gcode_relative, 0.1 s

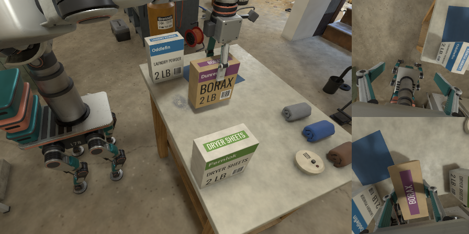R 636 -467 1003, 0 0 -100, -1 -100 0, 69. L 493 45 1122, 0 0 -100, 0 -100 0, 144. Camera 313 -942 1380, 24 63 -74, 93 -36 -1

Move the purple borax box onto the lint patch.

T1 G91 G1 X-6.5 Y5.1 Z0.6 A0.0 B0.0 C0.0 S65.1
